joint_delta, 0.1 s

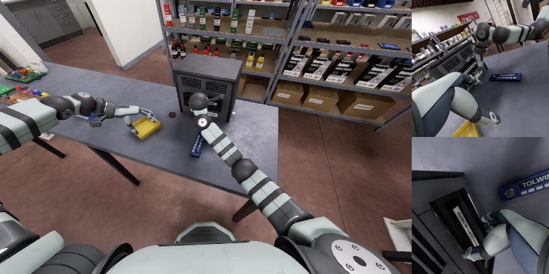R joints 54 -10 142 72 -30 86 12, 685 -6 135, 99 -4 -16, -16 4 -99, 64, tips 12 2 105, 17 78 106, 3 78 105, -10 74 102. L joints 129 55 38 88 13 -52 -76, 521 236 152, -16 -39 -91, -56 79 -24, 69, tips 12 2 104, 18 -80 106, 3 -80 105, -10 -81 102. Torso joints 694. Base. Camera 130 0 570, 61 -2 -79, -4 -100 0

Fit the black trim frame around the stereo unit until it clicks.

R506492513480508486498485t502539493i500476499m500486499r500494500 L500500500500500500500501i500500500m500500500r500500500
